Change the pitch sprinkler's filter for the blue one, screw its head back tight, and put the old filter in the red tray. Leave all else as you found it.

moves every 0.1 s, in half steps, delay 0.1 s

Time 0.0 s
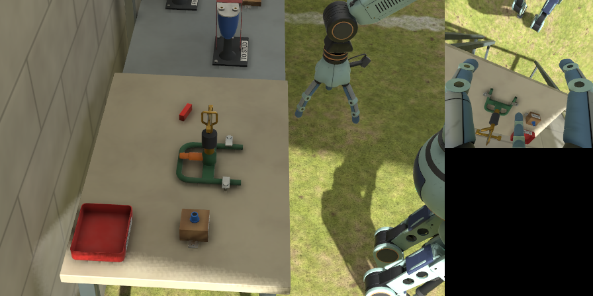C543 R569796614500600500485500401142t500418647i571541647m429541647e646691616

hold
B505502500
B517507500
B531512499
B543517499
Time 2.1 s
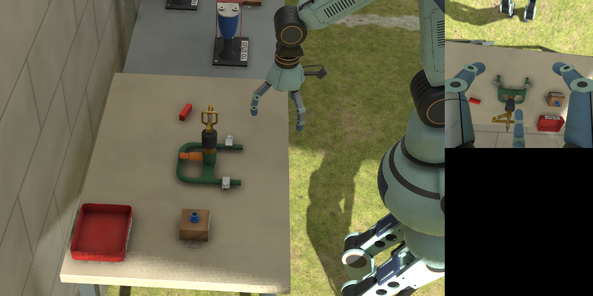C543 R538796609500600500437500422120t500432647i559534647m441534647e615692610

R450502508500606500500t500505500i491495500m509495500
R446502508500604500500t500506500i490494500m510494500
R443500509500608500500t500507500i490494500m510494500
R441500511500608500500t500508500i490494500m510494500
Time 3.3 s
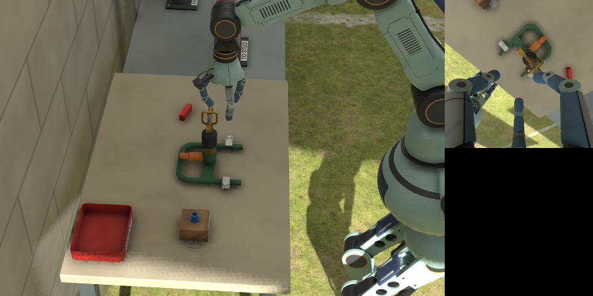C543 R500796614500600500495500600054t500459646i528516645m472516645e583706611

R459502508502604501500
R473500505502582501500
R482500502500560500500
R493500502500532500500i501500500m499500500
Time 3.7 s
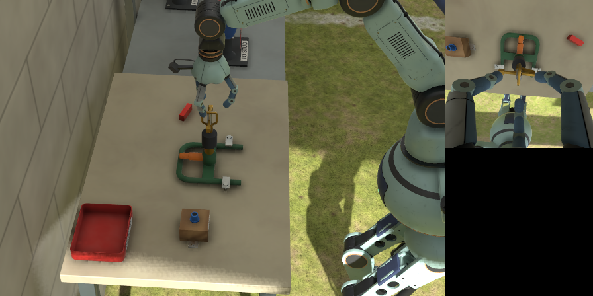C543 R494796616500600500552500586063t500460646i534520647m466520647e578710612

hold
hold
R500500500499500502500
hold
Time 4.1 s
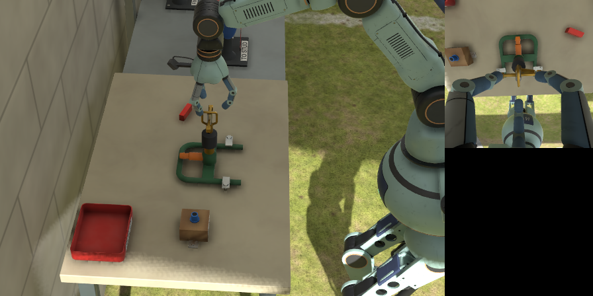C543 R493796616500600500559500581063t500460646i534520647m466520647e577711612

R500500500500500500500
R501502498
R500518500500502500500
R500536500500504500500
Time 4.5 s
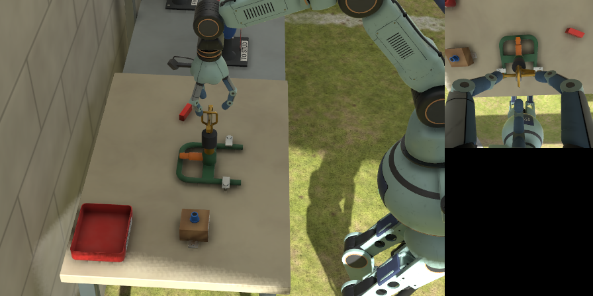C543 R493797616500600500559500580063t500460646i534520647m466520647e577711612

R498560499
R498580499t500504500i497498500m503498500
R500588500t500505499i493496498m507496498
R500582500t500504500i496498500m504498500
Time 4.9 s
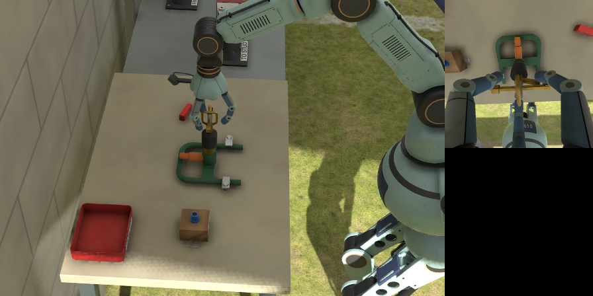C543 R493814616500600500561500579057t500463646i532518646m468518646e572715612

R500564500t500504500i497498500m503498500
R502542501t500507499i492495498m508496498
R502518501t500502500i499499500m501499500
R500506500t500506499i492496498m508496498
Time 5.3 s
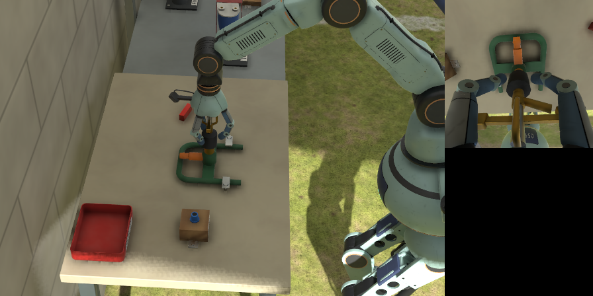C543 R493824616500600500561500579044t500469646i525514645m474515645e569718612

Rt500498501i503502501m498502501
Rt500503501i498499501m498501501
Rt500503501
hold
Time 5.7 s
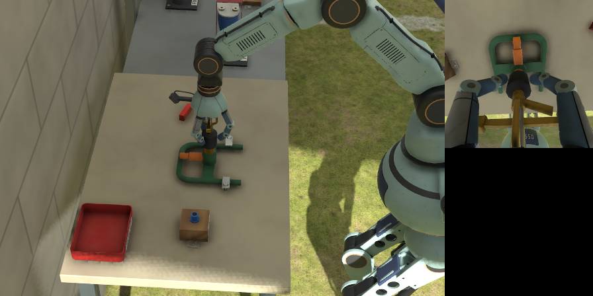C543 R493824616500600500561500580042t500472647i525514646m473516646e569718612

Rt500505500i497498500
Rt500501500i496498500
Ri500500501
Rt500510496i489494495m511494496
Rt500518492i480488489m521488491
Rt500515494i484490492m516491494
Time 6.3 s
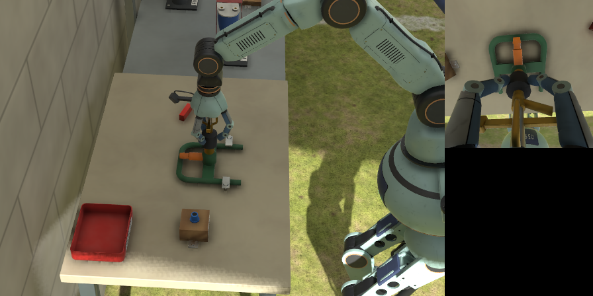C543 R493824616500600500561500579036t500475646i522513646m476514645e569718612

Rt500516493i482489490m518490492
Rt500518492i479487488m520489490
Rt500521490i476486486m523487488
Rt500523489i474484484m526485486
R502498501500498500500t500524488i472483483m527485485
R502498501500482500500
R502498501500464500500
R502498501500448500500
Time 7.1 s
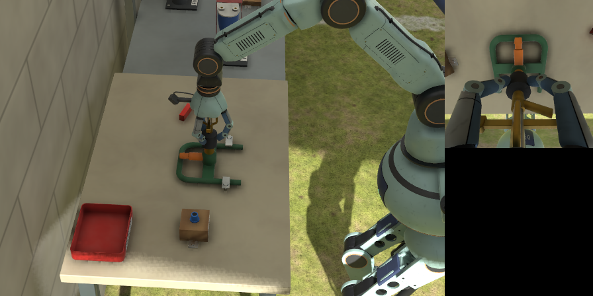C543 R493824616500600500550500586035t500475646i520513645m474511645e569718612

R503498499500434500500i475482483m530488484
R504498499500414500500
R504498501500400500500i476482484m531489485
R504498501500394500500
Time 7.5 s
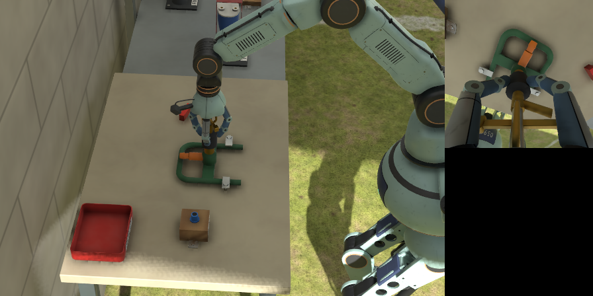C543 R493824616500600500493500600035t500475646i521511646m476513645e569718612

R501498503499394502500
R499498502499394502500i472485482m526485485
R499498504500396500500
R499498504500396500500
